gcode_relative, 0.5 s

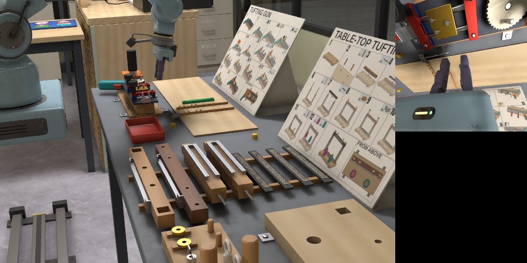R 471 181 853, -20 0 -98, 1 100 0, 22. Base. Camera 177 -1373 1218, 24 91 -33, 96 -27 -4

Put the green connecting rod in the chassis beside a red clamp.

G91 G1 X92.7 Y-4.4 Z-37.2 A0.3 B0.6 C0.1 S22.3
